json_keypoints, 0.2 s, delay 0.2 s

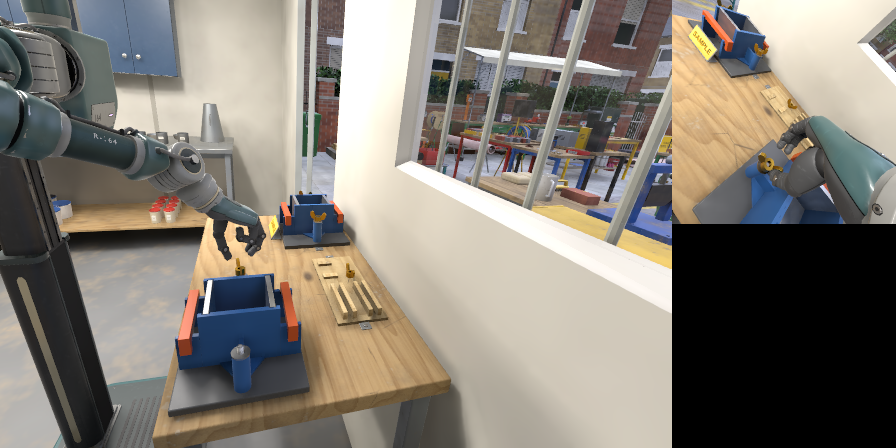R 404 -237 150, 1 2 -100, 92 39 2, 32, tips 15 23 124, 24 71 125, 7 70 125, -10 43 58, -22 40 53. Base. Camera 437 -885 478, 24 89 -38, 97 -24 6
{"arm": {"points": [402.3, -239.8, 270.2, 379.7, -247.6, 149.8, 427.6, -227.2, 150.7], "thumb": [15.3, 23.2, 124.5], "index": [23.6, 70.7, 125.3], "middle": [6.6, 69.8, 125.1], "ring": [-9.9, 42.5, 57.9], "little": [-21.6, 39.9, 52.8]}, "base": [0.0, 0.0, 0.000]}

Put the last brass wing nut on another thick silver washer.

{"arm": {"points": [403.3, -238.9, 272.0, 376.4, -248.6, 151.4, 433.3, -224.3, 152.6], "thumb": [15.3, 18.7, 123.9], "index": [23.6, 74.7, 125.3], "middle": [6.6, 75.5, 125.1], "ring": [-9.9, 40.2, 65.6], "little": [-21.2, 39.3, 58.2]}}
